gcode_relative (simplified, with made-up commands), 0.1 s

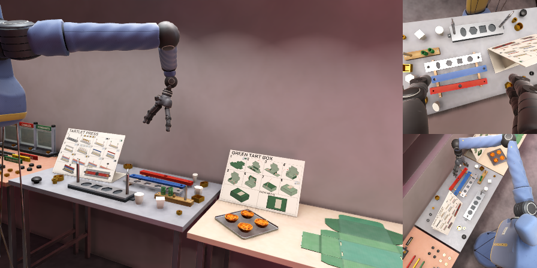R 708 -565 1164, -19 21 -96, 42 90 11, 152, tips 0 -92 177, 15 90 178, -15 90 178. Base. Camera -900 -1172 1419, 96 20 -17, 22 -97 7

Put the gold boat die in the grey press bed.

G91 G1 X-1.8 Y-5.7 Z0.1 A-1.2 B0.4 C0.3 S152.3
